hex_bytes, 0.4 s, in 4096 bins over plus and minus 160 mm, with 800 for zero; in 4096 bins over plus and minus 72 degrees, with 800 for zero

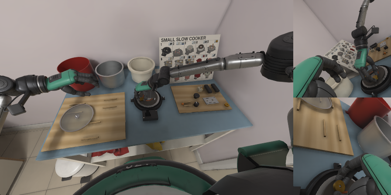R -23 462 354, 0 100 -1, -92 1 39, 17, tips 14 32 124, 24 63 125, 6 63 125, -9 40 58, -21 39 53. L -235 314 290, 51 81 28, -72 58 -38, 46, tips 15 -16 125, 24 -77 125, 6 -77 125, -10 -40 66, -21 -39 60. Base. Head -9 48. Camera 512, 1 79 62, 100 -1 0

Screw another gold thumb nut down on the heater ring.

80A8107F87F97FEBCBFA48008008008008008008008008007FF80E7F47FC80C7F5800800800800800800851800800800800800800800800800800800800800800800800800800800800
